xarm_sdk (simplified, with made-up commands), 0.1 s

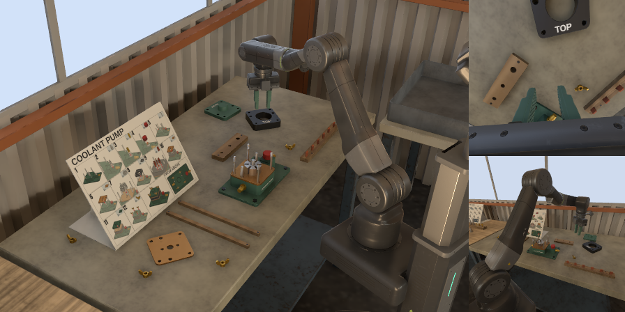R 671 -82 154, -5 3 -100, -50 -87 0, 32. Base. Camera -678 1226 1169, 63 -55 -55, -65 -76 1
arm.set_servo_cartesian([671.0, -81.9, 154.3, 180.0, 3.6, -29.8])
arm.set_gripper_position(250)
base.move(0.0, 0.0, 0.0)

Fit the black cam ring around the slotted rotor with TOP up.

arm.set_servo_cartesian([705.3, -119.9, 134.4, 180.2, 2.6, -22.8])
base.move(-0.2, -0.1, 0.0)
